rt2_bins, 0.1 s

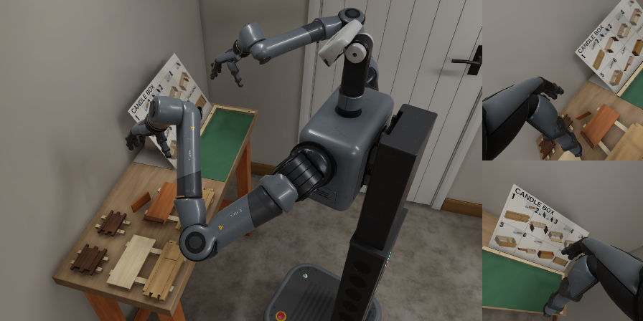R 579 -181 302, 0 0 -100, 100 0 0, 96, tips 17 -13 122, 29 106 123, 6 107 125, -18 107 121. L 550 256 313, 0 0 -100, -100 0 0, 96, tips 17 13 122, 29 -106 123, 6 -107 125, -18 -107 121. Base. Camera -216 880 1162, 41 -59 -70, -84 -55 -3

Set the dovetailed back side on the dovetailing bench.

0 128 128 128 128 128 128 0 128 128 128 128 128 128 128 128 128 128 128 128 128 128 128 128 128 128 0 128 128 128 128 128 128 128 128 128 128 128 128 128 128 134
